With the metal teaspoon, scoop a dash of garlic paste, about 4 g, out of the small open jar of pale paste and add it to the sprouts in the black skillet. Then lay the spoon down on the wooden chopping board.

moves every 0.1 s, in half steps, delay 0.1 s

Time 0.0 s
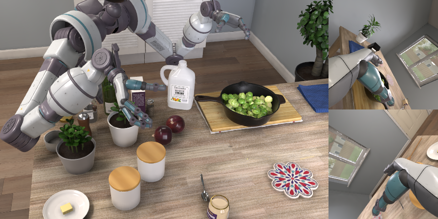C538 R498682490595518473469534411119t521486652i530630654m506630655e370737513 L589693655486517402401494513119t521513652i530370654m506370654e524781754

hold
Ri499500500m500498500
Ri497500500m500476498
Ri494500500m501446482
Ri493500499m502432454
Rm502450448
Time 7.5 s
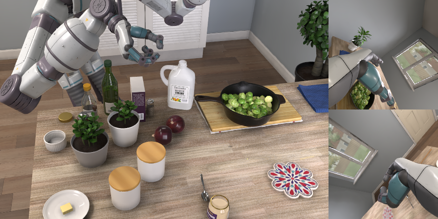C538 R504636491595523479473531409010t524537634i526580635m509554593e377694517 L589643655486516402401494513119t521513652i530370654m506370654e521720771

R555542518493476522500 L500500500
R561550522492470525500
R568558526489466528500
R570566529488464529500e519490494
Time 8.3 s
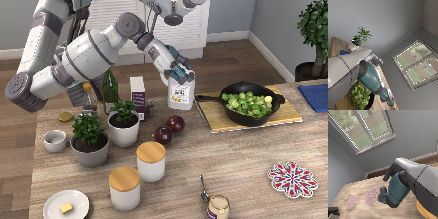C538 R530662504580558515510511401010t524537634i526580635m509554593e385690514 L589643655486516402401494513119t521513652i530370654m506370654e521720771

R562592541484450527500e525482492
R557596541483450526500e526480491
R550598539481448524500e526480491
R543598534480448520500e523478490
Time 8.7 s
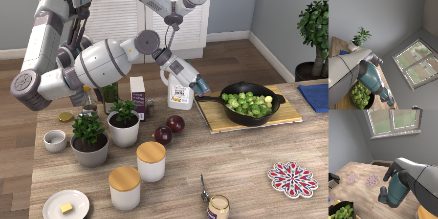C538 R542682513558575532543505410010t524537634i526580635m509554593e391686513 L589643655486516402401494513119t521513652i530370654m506370654e521720771

R538598528480448517500e525478492
R532598522482450516500e525476492
R526598515481452514500e525474492
R519596507479454510500e522474492
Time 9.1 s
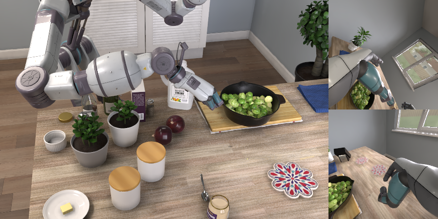C538 R549703519535586538572501431010t524537634i526580635m509554593e397682511 L589643655486516402401494513119t521513652i530370654m506370654e521720771

R513592497480456507500e519474491
R508588488480460507500e520474493
R503582479478462505500e520472493
R501578473479466503500e518472493
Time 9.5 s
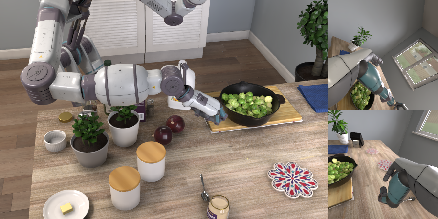C538 R551722518518593532590498456010t524537634i526580635m509554593e402677509 L589643655486516402401494513119t521513652i530370654m506370654e521720771

R497574463479470500500e513474494
R495568457479472500500e515476495
R491560453477474501500e515474495
R488556449477478501500e512476495
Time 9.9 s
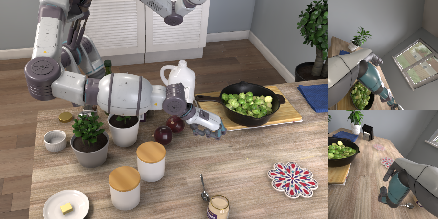C538 R550738510511597520597494478010t524537634i526580635m509554593e405671508 L589643655486516402401494513119t521513652i530370654m506370654e521720771

R488548447479482500500e509478495
R488542447480484499500e507480496
R487536448480484499500e507480496
R485528449482486500500e506480498
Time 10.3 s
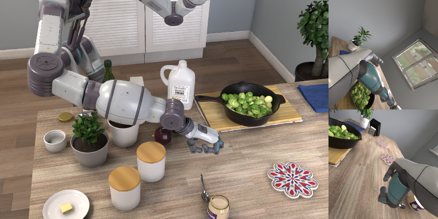C538 R547747500509599508599492491010t524537634i526580635m509554593e407667507 L589643655486516402401494513119t521513652i530370654m506370654e521720771

R486524454483490502500e506484498
R489518459484492500500e504486499
R490518467487494500500e504490499
R493510474492494499500e502490499
